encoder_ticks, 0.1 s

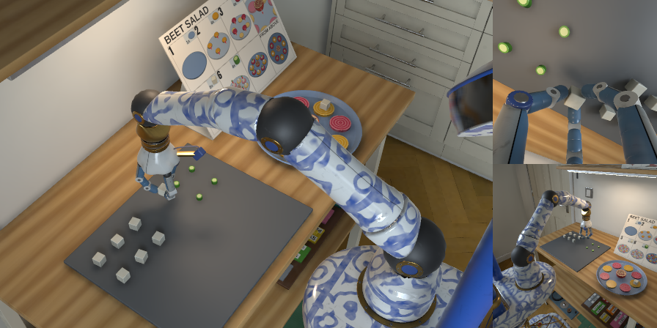R joints -16 44 -15 75 11 63 -96, 615 68 69, -1 0 -100, -10 99 0, 22, tips 0 -18 145, 17 9 146, -17 9 146. Torso joints 519. Base. Camera -30 672 1127, 38 -55 -75, -82 -57 0
1869,2549,1881,2896,2178,2766,954,22,0,-18,145,17,9,146,-17,9,146,519,0,0,2048

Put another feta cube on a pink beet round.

1898,2501,1858,2983,2188,2732,893,7,0,-18,145,13,8,145,-14,8,145,520,0,0,2048
